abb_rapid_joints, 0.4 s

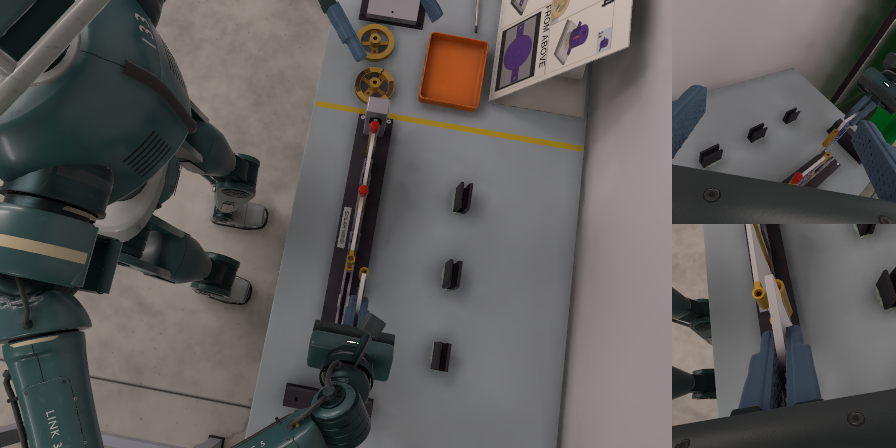R joints 85 67 -93 106 -56 58 -64, 433 -192 213, 1 69 -72, 100 -1 1, 5. L joints 30 51 -2 139 -103 64 16, 416 148 409, 63 -72 -29, -72 -68 11, 110. Torso joints 488. Base. Camera 410 -262 1070, -4 21 -98, 98 18 0
T_ROB_R: MoveAbsJ [84.7,67.5,-92.6,106.3,-55.7,58.3,-64.1], vmax, fine, tool0;
T_ROB_R: g_MoveTo 5.4;
T_ROB_L: MoveAbsJ [29.8,51.2,-2.3,139.2,-102.8,63.5,15.9], vmax, fine, tool0;
T_ROB_L: g_MoveTo 110.0;
Set_torso [487.6];
Set_base [0.0,0.0,0.0];

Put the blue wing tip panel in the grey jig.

T_ROB_R: MoveAbsJ [83.8,70.8,-92.7,111.5,-57.0,56.8,-62.8], vmax, fine, tool0;
T_ROB_R: g_MoveTo 0.0;
T_ROB_L: MoveAbsJ [29.8,51.2,-2.3,139.2,-102.9,63.6,16.0], vmax, fine, tool0;
Set_base [-0.1,0.0,0.0];
